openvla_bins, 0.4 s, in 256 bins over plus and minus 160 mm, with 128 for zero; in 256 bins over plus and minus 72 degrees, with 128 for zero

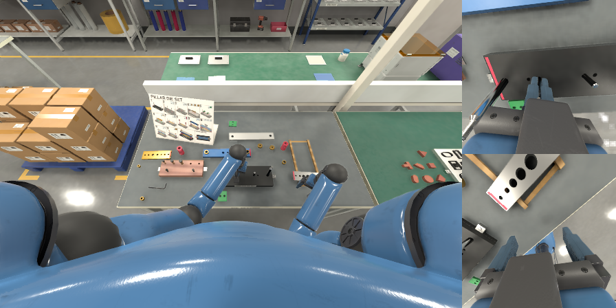R 382 183 759, 0 50 87, 82 49 -29, 94. L 30 106 851, 0 50 87, 97 22 -13, 8. Base. Head 0 60. Camera 848, 0 -50 -87

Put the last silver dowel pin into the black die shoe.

128 128 128 128 128 128 255 128 131 133 128 128 128 0 128 128 128 128 128
